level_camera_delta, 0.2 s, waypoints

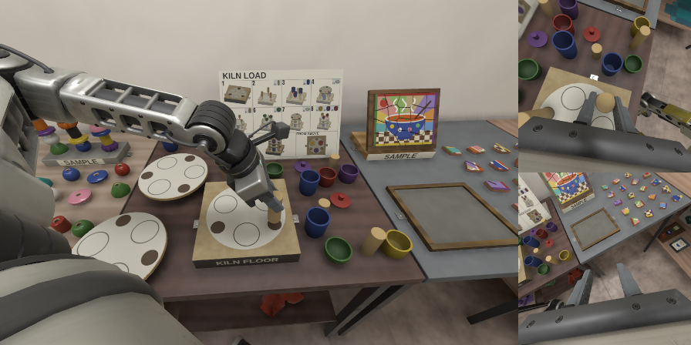R 486 179 5, 16 77 62, 97 0 -25, 44. L 34 337 283, 50 86 7, 14 0 -99, 30. Base. Head 32 43. Camera 471, 0 68 74, 100 0 0

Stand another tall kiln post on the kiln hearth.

R500500500 L501510500500500500492 B500500500 E500499
